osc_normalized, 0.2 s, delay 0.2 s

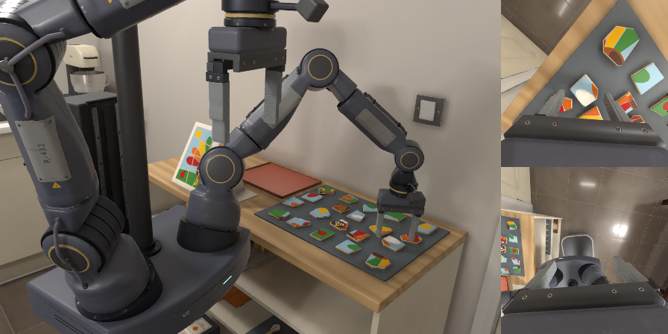R 354 -129 453, 0 0 -100, 0 -100 0, 110. L 449 458 42, 0 0 -100, -91 -42 0, 75. Base. Camera 644 -570 587, -51 79 -35, 84 55 2

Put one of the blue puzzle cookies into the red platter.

[0.000, 0.000, 0.000, 0.000, 0.000, 0.000, -1.00, -0.003, 0.005, -0.024, 0.000, 0.000, 0.000, -0.36, 0.000, 0.000, 0.000]
